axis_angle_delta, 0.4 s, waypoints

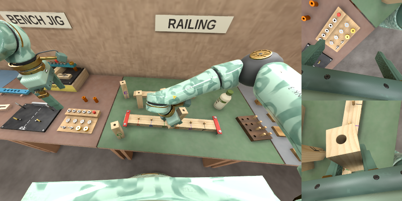R 376 -143 954, 13 -54 -83, -97 -24 0, 35. L 406 352 1105, -1 0 -100, -92 -40 1, 110. Base. Head -1 52. Camera 126 -2 1417, 62 -1 -78, -2 -100 0

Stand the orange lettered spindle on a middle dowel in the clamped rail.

right position: 2.3 -2.8 2.0; rotation: -0.72 -0.06 -0.70 27.4; gripper: 2.4
left position: 0.0 0.0 0.0
